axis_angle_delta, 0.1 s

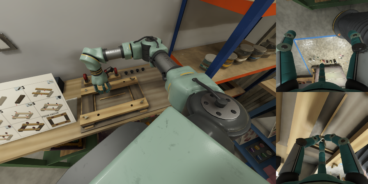R 527 -167 90, 0 0 -100, -90 43 0, 11, tips 0 -12 147, 14 8 147, -12 7 147. L 348 396 281, 0 0 -100, 0 -100 0, 142, tips 0 82 147, 71 -41 147, -71 -41 147. Base. Head -42 52. Camera 81 -50 598, 45 -42 -79, -68 -74 0

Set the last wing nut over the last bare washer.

right position: 6.3 4.9 0.9; rotation: 0.00 0.01 1.00 15.0; gripper: 0.0; thumb: 0.0 0.4 -0.2; index: -0.7 -0.3 -0.3; middle: 0.7 -0.2 -0.3
left position: 0.0 0.0 0.0
base: 0.0 0.0 0.0
